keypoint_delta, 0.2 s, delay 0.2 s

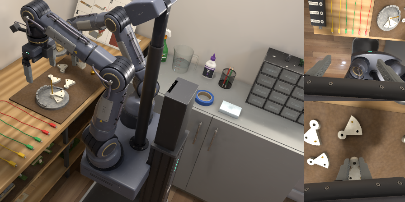R -256 1046 1431, 0 100 0, 24 0 97, 22. L -286 737 933, 0 100 0, 43 0 90, 110. Base. Camera 1983, 10 66 75, 99 -14 0

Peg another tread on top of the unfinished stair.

R488417462515500520489500478 L500500500500500500500500500
